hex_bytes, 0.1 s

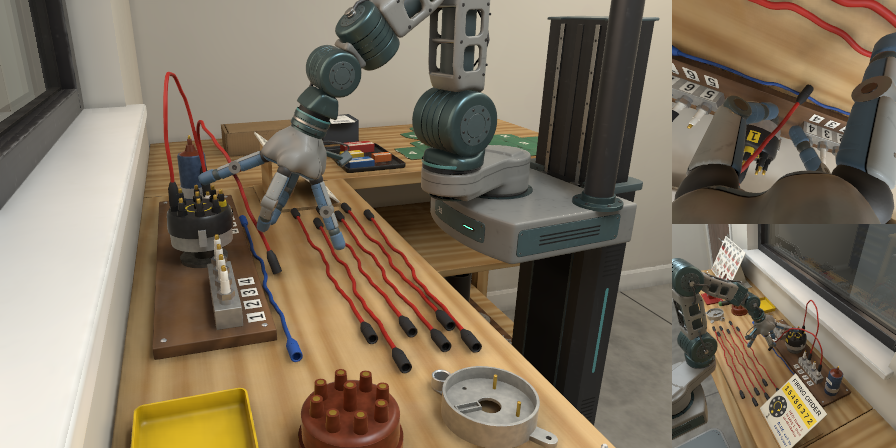R -118 333 896, -43 90 -7, -14 -14 -98, 28, tips 0 -24 157, 124 0 138, 0 23 157, -124 0 138. Base. Camera 1283, -1 36 93, 100 2 0

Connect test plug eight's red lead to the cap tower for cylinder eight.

7FD7FD7A3800800800D3E800800800800800800800800800800800800800800800
